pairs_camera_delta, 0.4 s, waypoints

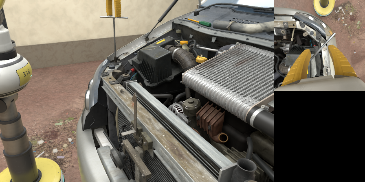R -129 -419 1295, 0 90 43, -60 -34 72, 65. Camera 1480, 0 -90 -43

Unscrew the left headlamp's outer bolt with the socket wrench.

position x=+1 y=+15 z=+8 rotation rx=-0.1 ry=-25.2 rz=-12.0 grip=-40
